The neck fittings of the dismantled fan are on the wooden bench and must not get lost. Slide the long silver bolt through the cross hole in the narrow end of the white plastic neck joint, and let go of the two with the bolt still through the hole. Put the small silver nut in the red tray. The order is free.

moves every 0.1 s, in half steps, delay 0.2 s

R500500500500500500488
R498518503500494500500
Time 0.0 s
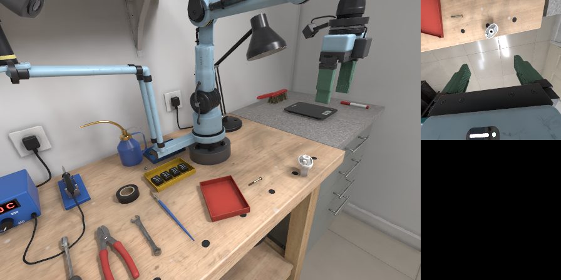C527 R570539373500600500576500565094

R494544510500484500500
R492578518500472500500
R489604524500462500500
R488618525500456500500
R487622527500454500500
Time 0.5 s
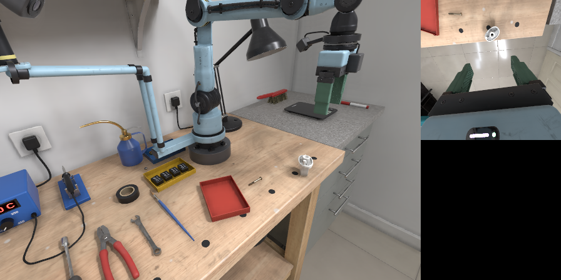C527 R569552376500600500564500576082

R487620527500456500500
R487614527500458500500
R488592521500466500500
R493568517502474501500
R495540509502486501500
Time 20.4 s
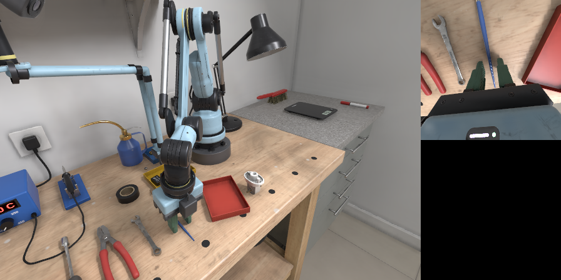C527 R475602339487598515576500565026

hold
hold
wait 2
R496484500
R491470500
R488464500
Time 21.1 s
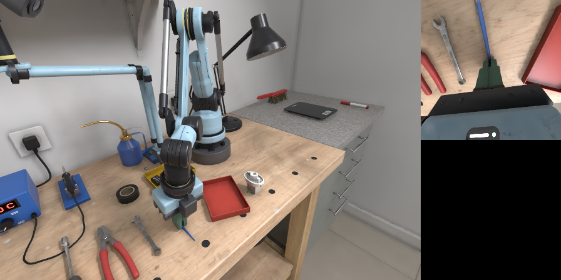C527 R475601339487598515576500565004

R490468501
R495480501
hold
hold
hold
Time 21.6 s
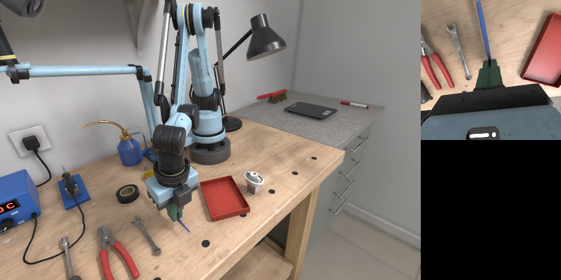C527 R473595339487598515576500565004

R478496501495510509500
R458492506490522517500
R438490511485534531500
R432490514481540537500
R430490513480544539500
R434488515481542537500
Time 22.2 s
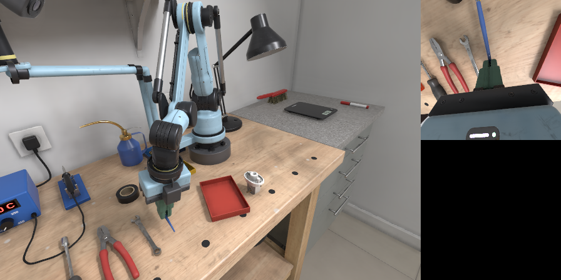C527 R464593341473596510585518549004

R438484515481540537500
R441482519479540536500
R438478520477542540500
R435472525476544542500
R433466533471548546500
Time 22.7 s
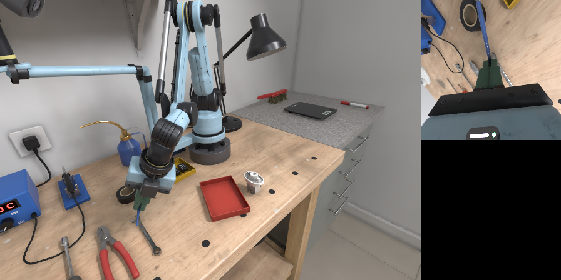C527 R448590345448585508585551513004

R432460539468552548500
R435454546467554550500
R439450550467556550500
R446448554466556552500
R453448558466556552500
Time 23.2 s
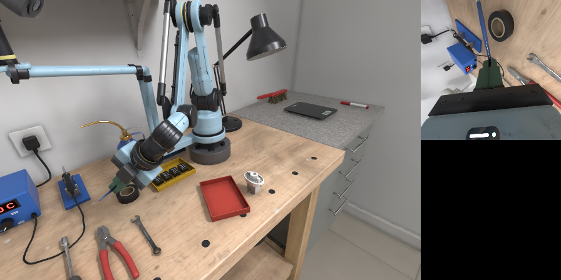C527 R433580354424563517555576465004

R464450560467554550500
R472454562468550548500
R480458560470546545500
R488462558472544541500
R495466553474540538500
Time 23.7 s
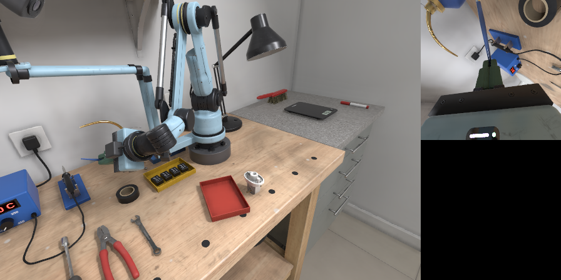C527 R424568369416537539500573431004

R500472548477538535500
R502478545479534532500
R504482541483532530500
R508486539485528526500
R510488535486524524500
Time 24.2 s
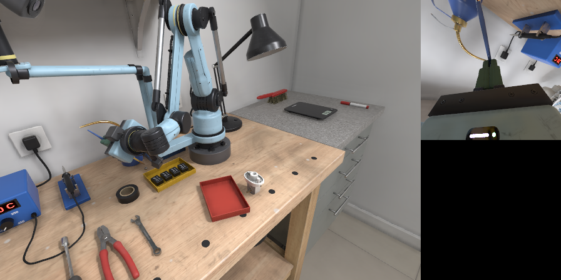C527 R424562380422523558460553425004

R508494530487520518500
R506498526491516516500
R504502516495510509500
hold
R500500500
